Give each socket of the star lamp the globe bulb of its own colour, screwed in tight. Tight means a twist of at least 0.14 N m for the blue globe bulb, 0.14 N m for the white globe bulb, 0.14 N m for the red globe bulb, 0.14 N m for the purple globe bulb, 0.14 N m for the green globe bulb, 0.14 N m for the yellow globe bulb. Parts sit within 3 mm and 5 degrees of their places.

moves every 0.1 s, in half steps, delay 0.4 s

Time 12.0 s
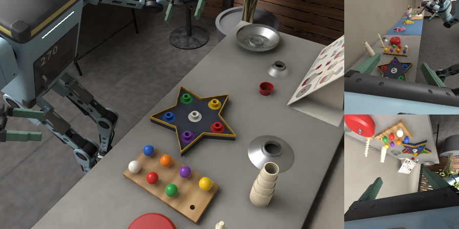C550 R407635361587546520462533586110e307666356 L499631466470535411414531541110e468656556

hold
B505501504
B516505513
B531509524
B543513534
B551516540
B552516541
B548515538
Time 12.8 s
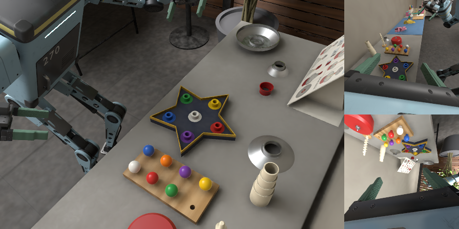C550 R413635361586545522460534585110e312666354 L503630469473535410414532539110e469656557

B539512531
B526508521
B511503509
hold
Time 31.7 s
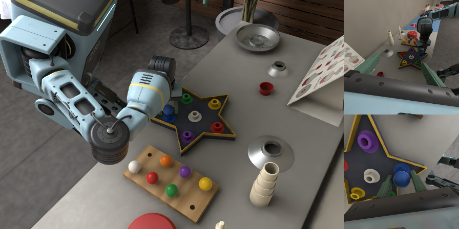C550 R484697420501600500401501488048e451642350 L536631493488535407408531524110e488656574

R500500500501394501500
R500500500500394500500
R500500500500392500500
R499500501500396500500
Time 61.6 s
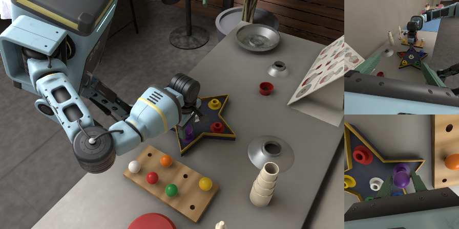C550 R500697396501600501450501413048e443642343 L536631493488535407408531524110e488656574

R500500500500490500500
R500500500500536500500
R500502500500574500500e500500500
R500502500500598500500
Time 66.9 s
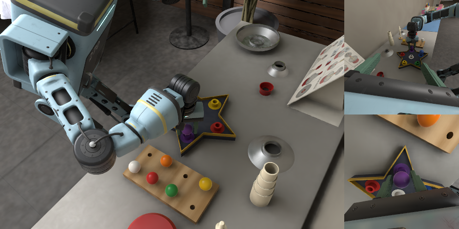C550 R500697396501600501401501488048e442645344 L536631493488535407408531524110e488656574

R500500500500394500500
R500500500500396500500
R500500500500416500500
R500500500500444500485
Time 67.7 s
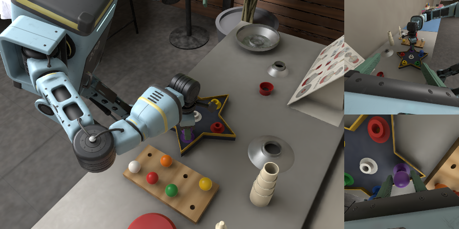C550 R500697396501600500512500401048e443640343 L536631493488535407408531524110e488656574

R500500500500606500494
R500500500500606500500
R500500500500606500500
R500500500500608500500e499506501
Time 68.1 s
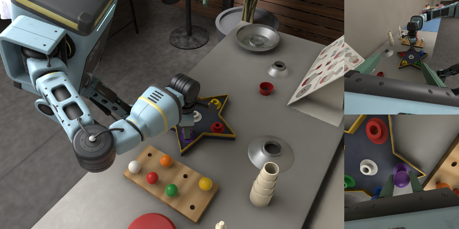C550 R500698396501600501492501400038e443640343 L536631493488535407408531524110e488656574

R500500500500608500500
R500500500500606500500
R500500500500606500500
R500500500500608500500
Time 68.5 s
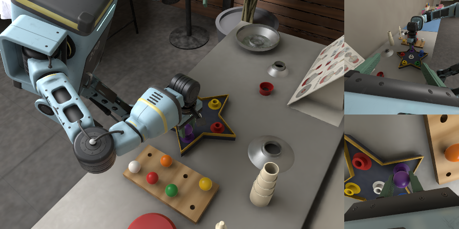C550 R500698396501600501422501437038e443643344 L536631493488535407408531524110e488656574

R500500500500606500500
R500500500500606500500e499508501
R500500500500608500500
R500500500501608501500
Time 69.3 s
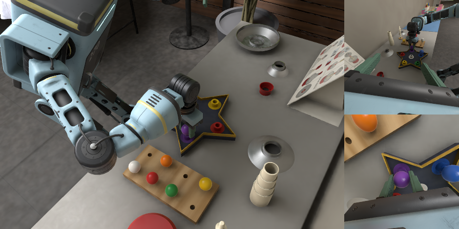C550 R500698396501600500442500582038e442648345 L536631493488535407408531524110e488656574

R500500500500608500500e497510503
R500500500500606500500
R500500500500606500500
R500502500500602500500
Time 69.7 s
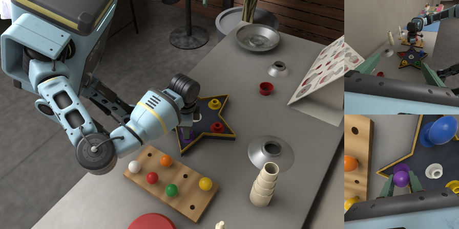C550 R500698396501600500520500598038e441651346 L536631493488535407408531524110e488656574

R500502500500584500500
R500500500500562500500
R500500500500532500500
R500500500500510500500
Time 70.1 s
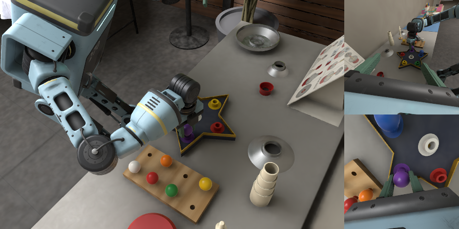C550 R500698396501600500585499552038e441654347 L536631493488535407408531524110e488656574

hold
hold
R500500500500476500510
R500500500500450500500
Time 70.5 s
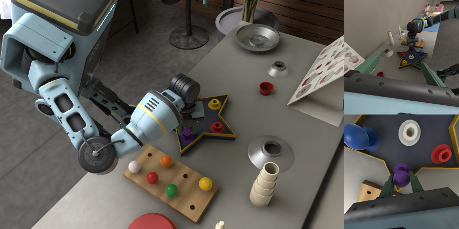C550 R500698396501600500600499508038e440657348 L536631493488535407408531524110e488656574

R500500500500424500500
R500500500501404499500
R500500500501396499500
R500500500500394500500
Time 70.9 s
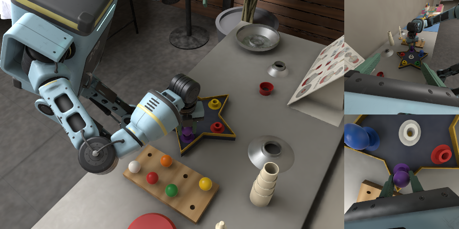C550 R500698396501600500599499514043e441657348 L536631493488535407408531524110e488656574

R500500500500394500500
R500500500500392500500
R500500500500392500500e504478493
R500500500500394500500
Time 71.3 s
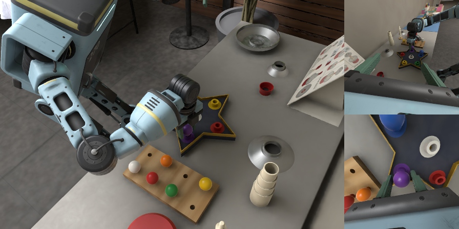C550 R500698396501600501569499573048e441654347 L536631493488535407408531524110e488656574

R500500500500394500500
R500500500500394500500
R500498500500394500500
R500500500501394499500
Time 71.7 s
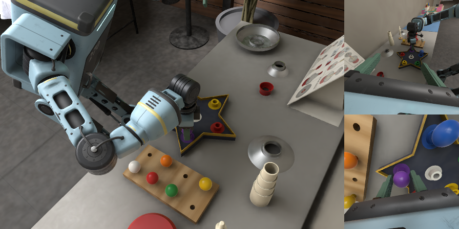C550 R500698396501600500494500600048e442650346 L536631493488535407408531524110e488656574

R500500500501392499500
R500500500500392500500
R500500500500394500500
R500500500500394500500
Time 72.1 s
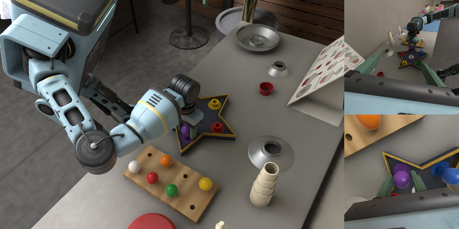C550 R500698396501600500430500571048e442647345 L536631493488535407408531524110e488656574

R500500500500392500500
R500500500500392500500
R500498500500394500500e504482496
R500500500500394500500
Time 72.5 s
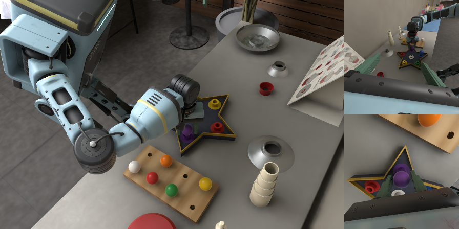C550 R500698396501600501401501488048e442645344 L536631493488535407408531524110e488656574

R500500500500394500500
R500500500500398500500
R501500499500416500500
R500500500500442500484
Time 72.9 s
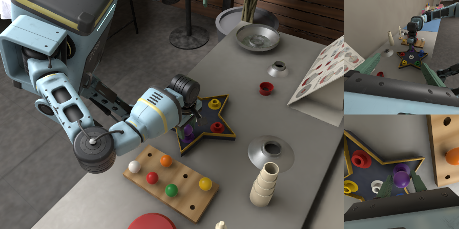C550 R500698396501600501441501419048e443642343 L536631493488535407408531524110e488656574

R500500500500490500500
R500500500500536500500
R500500500500574500500
R500500500500598500500
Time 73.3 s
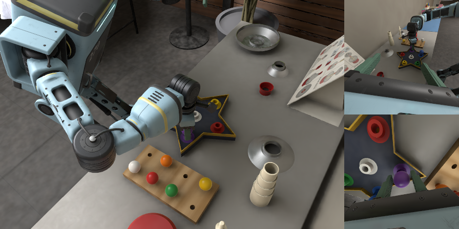C550 R500698396501600501505500400048e444640343 L536631493488535407408531524110e488656574

R500500500500604500500e499504501
R500500500500606500500
R500500500500608500500
R500500500500608500500
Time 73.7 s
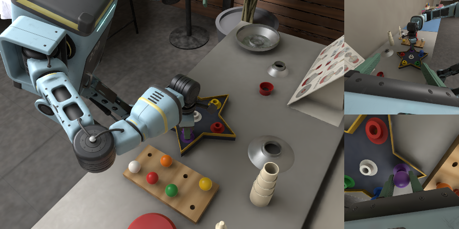C550 R500698396501600501492501400038e443641343 L536631493488535407408531524110e488656574

R500500500500606500500
R500500500500606500500
R500500500501608501500
R500500500501608501500e500506503
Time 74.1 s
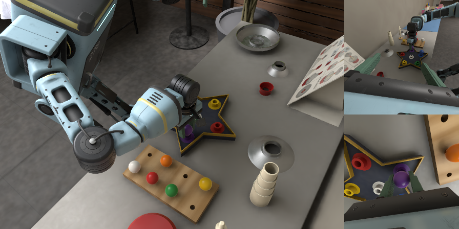C550 R500698396501600501422501437038e443643344 L536631493488535407408531524110e488656574

R500500500499608501500
R500500500499608501500
R500500500501606501500
R500500500501606501500
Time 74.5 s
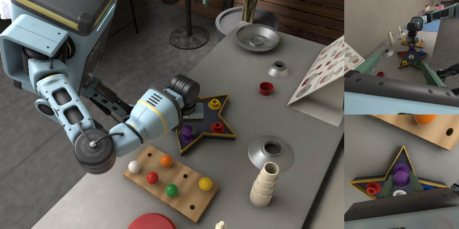C550 R500698396501600501401501514038e442646344 L536631493488535407408531524110e488656574

R500500500500608500500
R500500500500608500500
R500500500500606500500
R500500500500606500500e497510503
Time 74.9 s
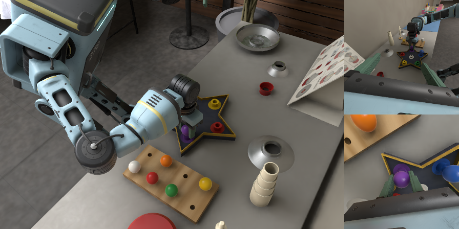C550 R500698396501600500442500582038e442648345 L536631493488535407408531524110e488656574

R500500500500608500500
R500500500500608500500
R500500500500606500500
R500500500500604500500
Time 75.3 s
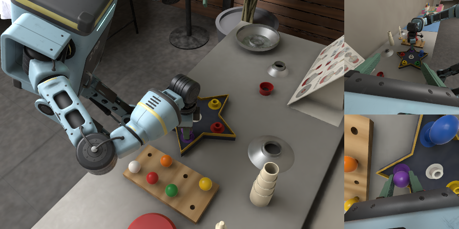C550 R500698396501600500520500598038e441651346 L536631493488535407408531524110e488656574

R500500500500586500500
R500500500500564500504
R500500500500536500500
hold
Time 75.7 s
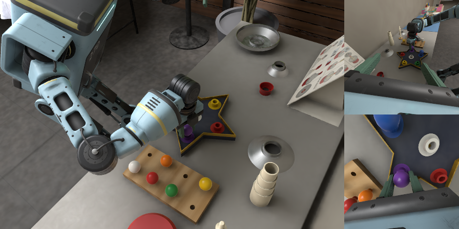C550 R500698396501600500585499553039e441655347 L536631493488535407408531524110e488656574

R500500500500504500500
hold
hold
R500500500500502500504
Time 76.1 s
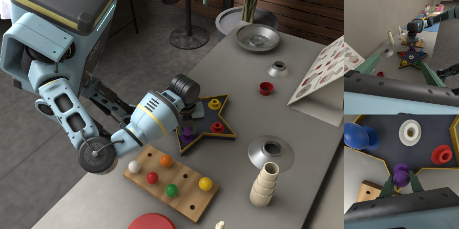C550 R500698396501600500600499509038e440657349 L536631493488535407408531524110e488656574

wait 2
R500500500500524500500
R500500500500546500500
R500502500500554500500e499504501
R500502500500552500500
R500500500500534500500
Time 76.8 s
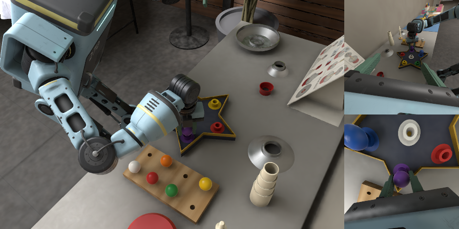C550 R500698396501600500600499506038e440657349 L536631493488535407408531524110e488656574

hold
hold
R500500500500504500522
hold
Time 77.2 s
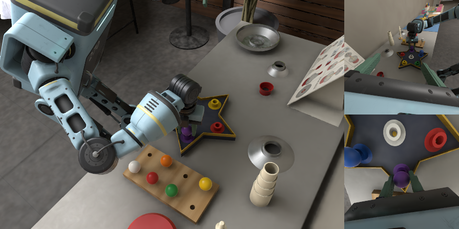C550 R500698396501600500596499471038e440658349 L536631493488535407408531524110e488656574

hold
R500500500500500500500
hold
R500498500500496500500
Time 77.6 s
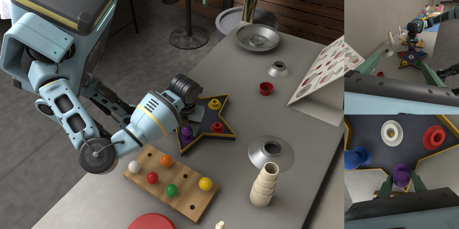C550 R500698396501600500595499467055e440659349 L536631493488535407408531524110e488656574

R500496500500490500500
R500490500501474496500
R503484500500454489500
R508478500500436475500
R511472503501424458500
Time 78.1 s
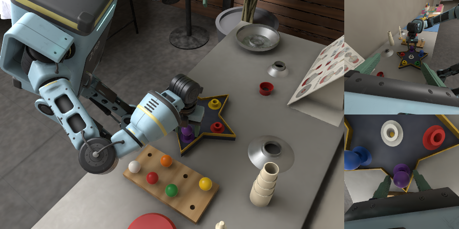C550 R500698396501600500595499468060e440658349 L536631493488535407408531524110e488656574

R514466503495422441500
R516458502491422428500
R517448497481426423500
R521442493473432426500
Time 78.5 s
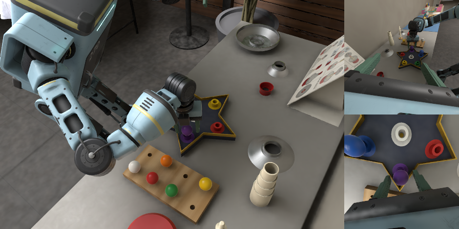C550 R501695396511599502599489501060e437656346 L536631493488535407408531524110e488656574

R520452478463436441500e433452468
R516464462454440456500
R515474449447444468500
R513488445442446478500
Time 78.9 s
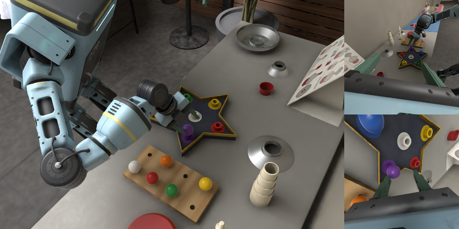C550 R504686396554583514565448555060e419651336 L536631493488535407408531524110e488656574

R515496444442446484500
R514498442441446485500
R514500442439448484500
R514500442439448484500
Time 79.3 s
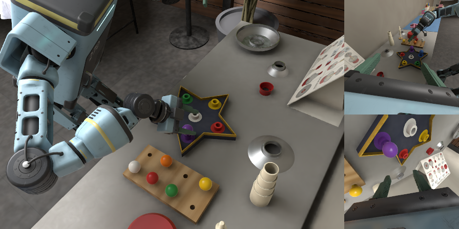C550 R508677389574565519512460591060e407641330 L536631493488535407408531524110e488656574

R512500444438446485500
R512500444438446485500
R513500445441448485500
R512500446442448486500
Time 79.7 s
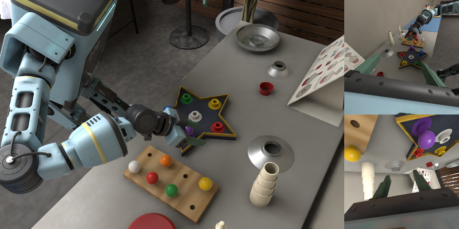C550 R511676376574564520471505595060e403635328 L536631493488535407408531524110e488656574

R511504451442448492500
R509508455443448499500
R506514458442446512500
R501520460439442529500e555500505
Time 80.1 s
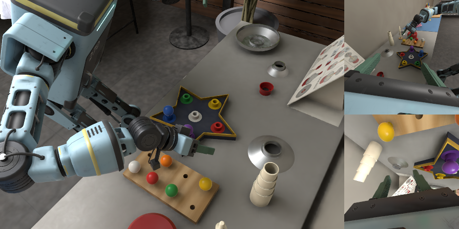C550 R514676364574564520441548565060e401632328 L536631493488535407408531524110e488656574

R496526467440436544500
R490530473444428554500
R486532483453426557500
R487526490462426556500
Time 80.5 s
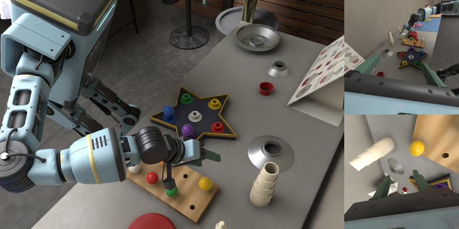C550 R516678353566573518425565511060e404632328 L536631493488535407408531524110e488656574

R489522494474438545500
R492518497485458528500
R494512497493476515500
R497508500
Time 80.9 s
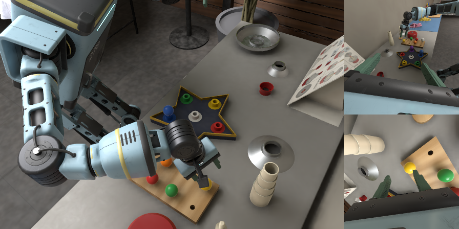C550 R514684347527596508419527448060e423632332 L536631493488535407408531524110e488656574

R500504500
hold
hold
hold
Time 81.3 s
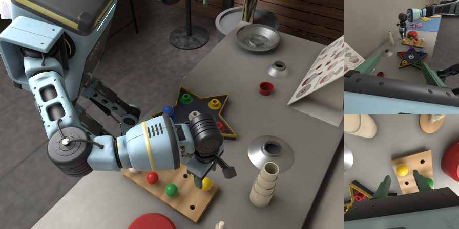C550 R513688346502600499439500421060e435633337 L536631493488535407408531524110e488656574

hold
R500508500
R500520500
R500534500
R500544500
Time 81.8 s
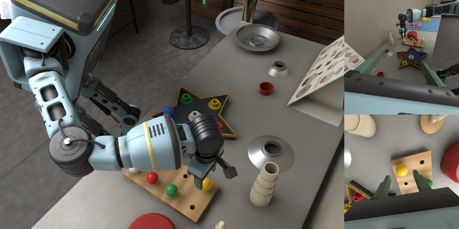C550 R513689346502600499440500420060e435633337 L536631493488535407408531524110e488656574

R500546500
R500540500
R500528500
R500516500
